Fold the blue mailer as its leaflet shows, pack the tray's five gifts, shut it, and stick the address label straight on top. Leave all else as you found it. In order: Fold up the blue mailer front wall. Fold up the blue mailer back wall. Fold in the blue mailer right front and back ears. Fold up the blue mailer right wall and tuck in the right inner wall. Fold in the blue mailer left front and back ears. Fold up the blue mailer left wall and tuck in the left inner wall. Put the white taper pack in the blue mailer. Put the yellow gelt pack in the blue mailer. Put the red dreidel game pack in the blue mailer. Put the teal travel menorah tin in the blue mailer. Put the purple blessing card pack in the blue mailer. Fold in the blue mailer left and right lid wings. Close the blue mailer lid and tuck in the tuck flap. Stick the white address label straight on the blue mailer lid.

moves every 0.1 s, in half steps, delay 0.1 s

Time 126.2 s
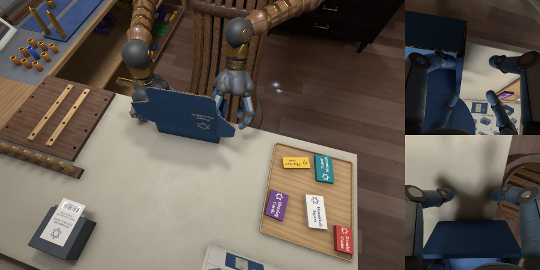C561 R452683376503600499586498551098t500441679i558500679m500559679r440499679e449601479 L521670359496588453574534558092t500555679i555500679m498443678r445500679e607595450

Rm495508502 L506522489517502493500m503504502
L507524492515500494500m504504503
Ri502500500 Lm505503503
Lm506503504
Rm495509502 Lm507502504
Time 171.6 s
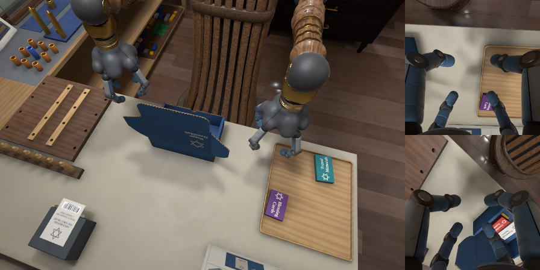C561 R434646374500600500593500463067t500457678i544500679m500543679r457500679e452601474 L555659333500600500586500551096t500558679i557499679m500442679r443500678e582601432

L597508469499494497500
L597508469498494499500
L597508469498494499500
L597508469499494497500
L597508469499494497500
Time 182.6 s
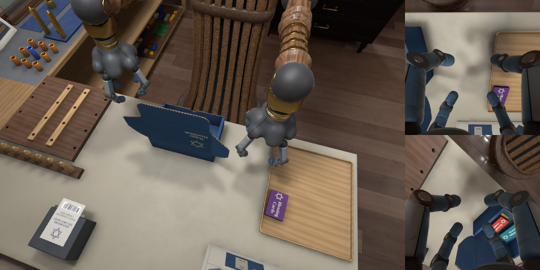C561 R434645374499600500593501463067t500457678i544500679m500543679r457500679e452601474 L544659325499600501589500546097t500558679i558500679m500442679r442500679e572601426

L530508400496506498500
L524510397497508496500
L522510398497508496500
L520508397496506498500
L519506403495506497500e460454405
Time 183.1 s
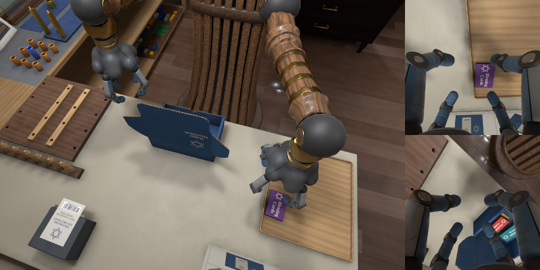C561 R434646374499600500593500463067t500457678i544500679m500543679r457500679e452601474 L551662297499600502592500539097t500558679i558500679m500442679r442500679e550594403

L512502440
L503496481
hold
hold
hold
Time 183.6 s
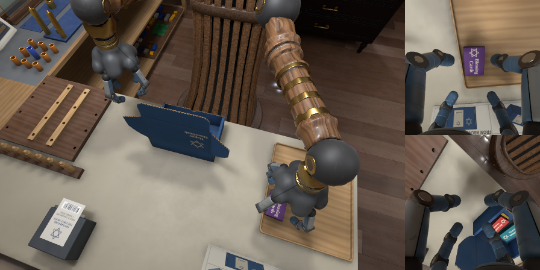C561 R434645374499600500593500463067t500457678i544500679m500543679r457500679e452601474 L554663286500600500593500537097t500558679i558500679m500442679r442500679e545588390

hold
L497502501
hold
hold
hold
L506528506500498500500t500498500i497500500m500503500r502500500
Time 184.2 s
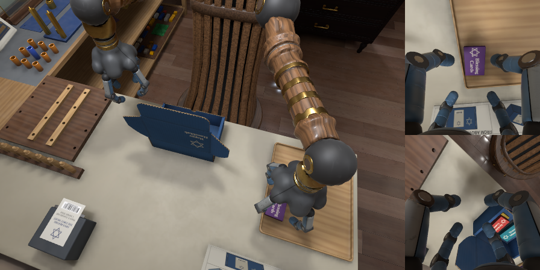C561 R434646374500600500593500463067t500457678i544500679m500543679r457500679e452601474 L553663286500600500593500537097t500558679i558500679m500442679r442500679e545588391

L511558506500496500500t500495499i492500499m500508499r507500499
L511560506500496500500t500499500i499500500m500501500r501500500
L505548503t500495499i494500499m500506499r506500499
L503538504t500501500i502500500m500498500r499500500
L501528503i502500500
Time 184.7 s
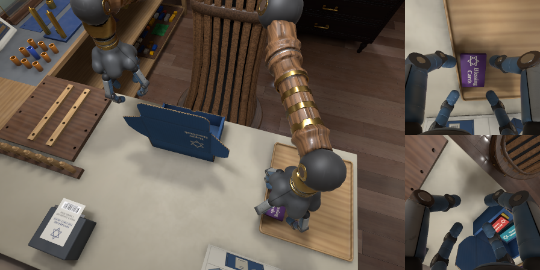C561 R434646374499600500593500463067t500457678i544500679m500543679r457500679e452601474 L555676287500600501592500540090t500555679i554500679m500446679r445500678e547588389

L502516501r498500501
L504508500
L509504500
L515504497m499499500
L522504494m499499501
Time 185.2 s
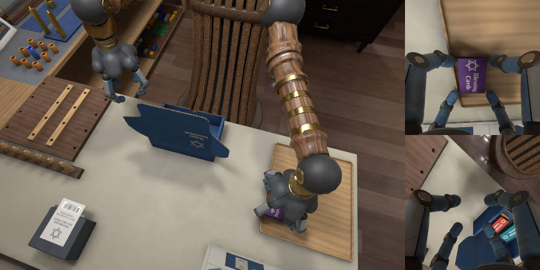C561 R434646374500600500593500463067t500457678i544500679m500543679r457500679e452601474 L556680287500600500592500539092t500556678i556499678m501445678r444500679e548588388

L524504493i499502501
L521506495m498500501
L517506498
L512510500
L508514502t500498500i497501500m498503500r503500500
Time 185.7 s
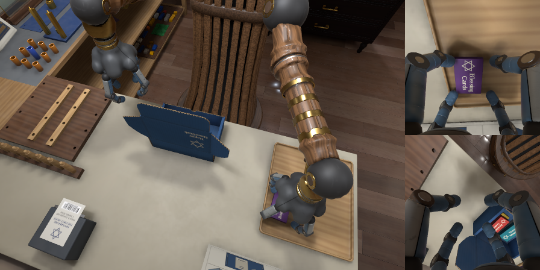C561 R434646374500600500593500463067t500457678i544500679m500543679r457500679e452601474 L560681285499600500592501539093t500556678i556499679m501443679r444500679e549587386

L505512503t500496500i499501500m499500500r505500500
hold
Lt500496501m500499500r505500500
Lt500496501r505500500
Lt500496500
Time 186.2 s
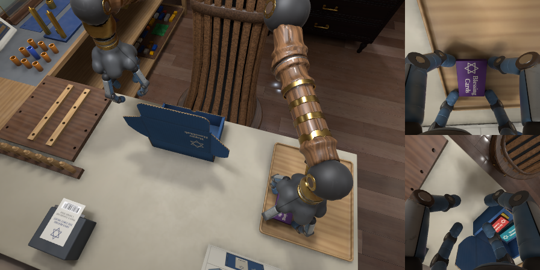C561 R434646374500600500593500463067t500457678i544500679m500543679r457500679e452601474 L561682284500600500592500540088t500552679i556500679m500444679r449500679e550587385

Lt500498499i494500499m500505499r504500499
Lt500495498i489500498m500511498r509500498
Lt500491497i483500496m500517496r514500495
hold
Li488502497m498512497r513498496
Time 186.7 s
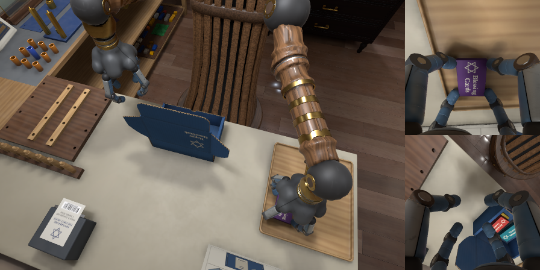C561 R434646374500600500593500463067t500457678i544500679m500543679r457500679e452601474 L561683284500600500592500540078t500547678i551498678m502450678r454502678e550587385

Li489504497m495508498r511495497
Li489506497
Li489507497m494508498r510494497
Lm493508498r510493497
L501494503
L501468503i489509497m492508498
L499438506e487504511
L496428528
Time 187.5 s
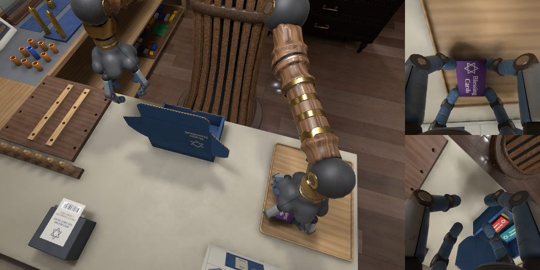C561 R434646374499600500593501463067t500457678i544500679m500543679r457500679e452601474 L561678285500600500592500540076t500547678i550498678m503451678r455503677e550587386

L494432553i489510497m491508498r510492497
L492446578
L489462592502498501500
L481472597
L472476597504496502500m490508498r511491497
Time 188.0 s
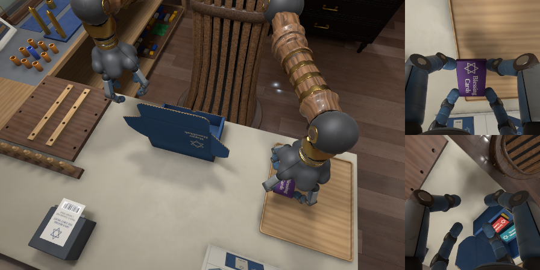C561 R434646374500600500593500463067t500457678i544500679m500543679r457500679e452601474 L559663303501600499591500540076t500547678i550498678m503451678r455503677e554596405

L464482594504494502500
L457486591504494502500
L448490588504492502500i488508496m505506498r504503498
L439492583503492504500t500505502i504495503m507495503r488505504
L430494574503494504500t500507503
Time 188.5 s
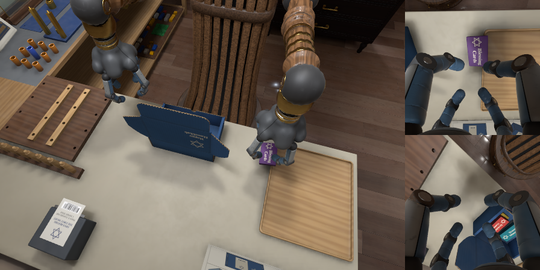C561 R434646374500600500593500463067t500457678i544500679m500543679r457500679e452601474 L547658327501600499589500546062t500540676i540507675m496459676r465497674e573601426

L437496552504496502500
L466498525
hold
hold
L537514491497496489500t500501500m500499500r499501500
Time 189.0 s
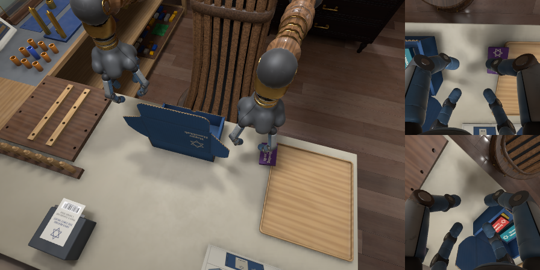C561 R434646374500600500593500463067t500457678i544500679m500543679r457500679e452601474 L537658336500600500588500548075t500547679i547501679m500453679r453499679e578601430

L571530482494494481500t500502500i502499500m500497500r497501500
L571542482494494481500t500508500i508500500m500492500r492500500
L553546486493496483500t500510500i511500500m500489500r489500500
L533554490495498484500i509500500
L518560496496500486500r495500500
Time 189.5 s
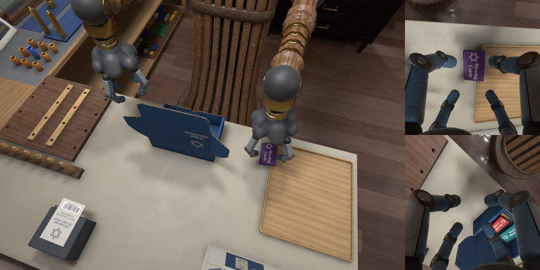C561 R434645374499600500593501463067t500457678i544500679m500543679r457500679e452601474 L552668331516599497585488552091t500556679i555500679m500445679r445500679e579601431

L507554499498500492500
L504546502497500496500
L501534503
L501522503
L499510502
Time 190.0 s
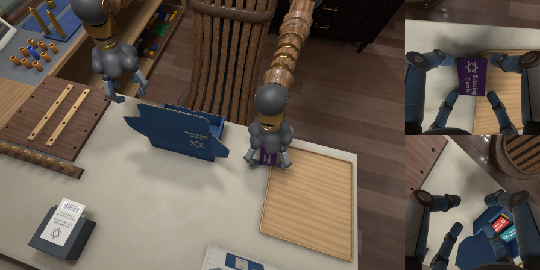C561 R434646374500600500593500463067t500457678i544500679m500543679r457500679e452601474 L554681331521598495584484552097t500558679i558500679m500442679r442500679e578601430

L502504501
hold
Lt500497500i498499500m500502500r503500500
Lt500491500i492499500m500508500r508500500
Lt500498500i498499500m500502500r503500500
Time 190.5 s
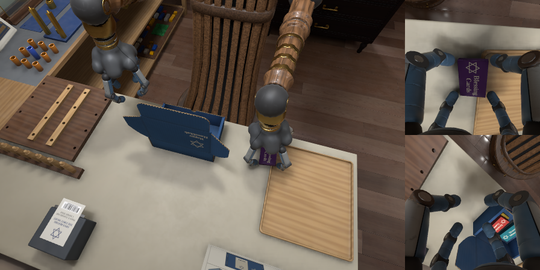C561 R434646374500600500593500463067t500457678i544500679m500543679r457500679e452601474 L554681331520598495584485552094t500557679i558501679m500443679r443500679e578601430

Lt500495499i492499499m500508499r507500499
Lt500495498i491499498m500508498r508500498
hold
Li494500499
Lm499506499
L501500503i496502499r505498499
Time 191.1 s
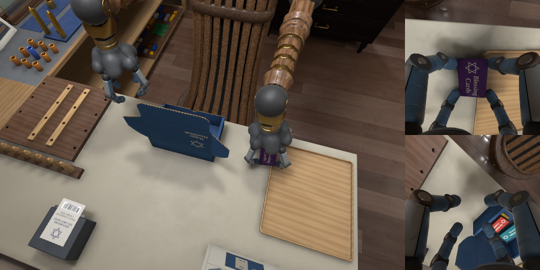C561 R434646374500600500593500463067t500457678i544500679m500543679r457500679e452601474 L554682331521598495584485552082t500551678i550499678m501450678r450501678e578601430

hold
Li496503499
hold
L506494501501500503500
L512490500502500505500
L518490496503500511500
L521490495503500515500i496503499m497505499r505497499
L526492494502500517500
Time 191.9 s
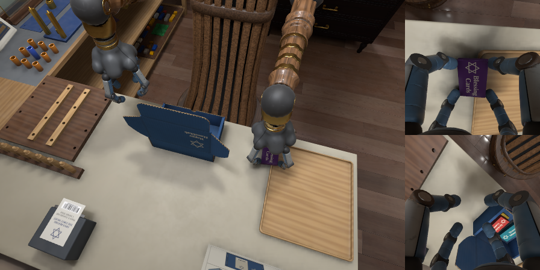C561 R434646374500600500593500463067t500457678i544500679m500543679r457500679e452601474 L556681330516599497584488552081t500551678i550500678m501450678r450501678e579601431

L529494493504500518500
L523496495505500516500
L518498496502500513500
L512500500501500507500i496504500r505497499
L505504503
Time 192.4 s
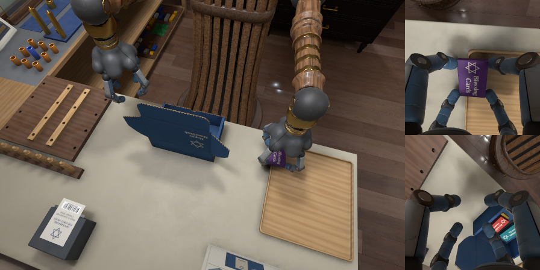C561 R434646374499600500593501463067t500457678i544500679m500543679r457500679e452601474 L562680328501600500585499552082t500551678i550500678m501450678r450501678e580601431

L499508502
L499512502
hold
L501504503
Li495504499m496504500r505496499
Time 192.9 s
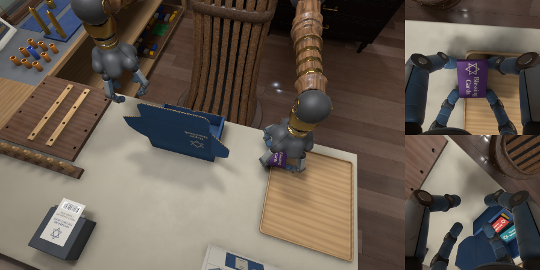C561 R434646374499600500593500463067t500457678i544500679m500543679r457500679e452601474 L563681328500600500585500552081t500551678i550500678m501450678r450501678e579601431

hold
L499496502t500495499i493504498m495506498r507496498
L496470503t500494499i491504498m495509498r509497498
L491442504i490505497m495509497r510497497
L470432513r510496497
L447436521500502500500t500493498
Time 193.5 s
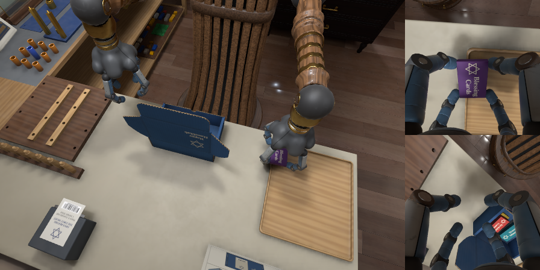C561 R434646374499600500593501463067t500457678i544500679m500543679r457500679e452601474 L562675329500600500585500552080t500550678i550500678m500451678r450501678e580601431

L428444527500504500500
L417452530
L410462531503502499500
L408470532503504499500
L404478530
